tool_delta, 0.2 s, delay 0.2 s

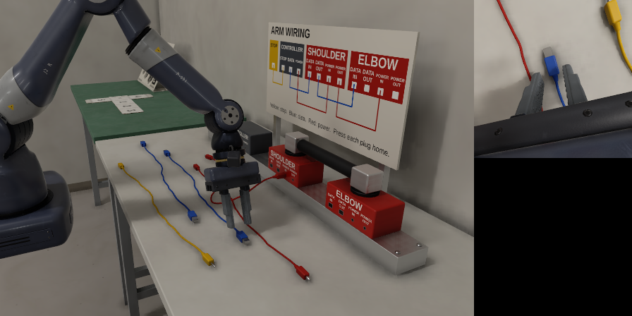R 4 429 744, 14 94 -32, -91 0 -42, 29. Base. Camera 467, 0 36 93, 100 0 0

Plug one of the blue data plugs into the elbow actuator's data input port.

R500499524500500500500
